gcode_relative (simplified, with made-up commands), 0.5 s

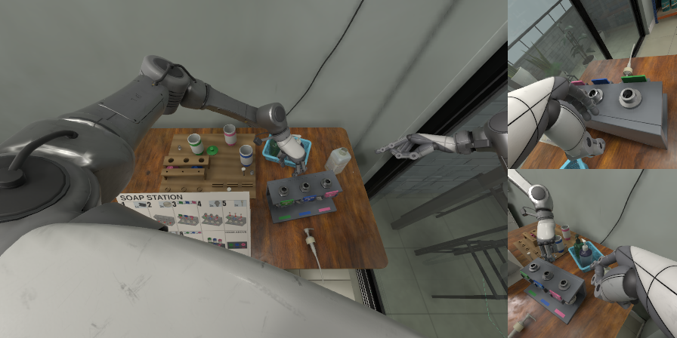R 618 -262 301, -47 33 -82, 68 73 -10, 0, tips 27 85 103, 30 114 134, 5 43 70, -11 40 63. L 564 55 165, 0 -1 -100, 24 97 -1, 39, tips 14 -23 134, 26 -79 136, 7 -79 135, -11 -44 71. Base. Head 22 58. Camera 121 24 847, 49 20 -85, 37 -93 0

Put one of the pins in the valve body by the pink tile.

T1 G91 G1 X0.1 Y0.6 Z-0.1
T2 G91 G1 X-7.7 Y108.7 Z-12.4 A0.0 B-0.2 C-7.6 S39.3
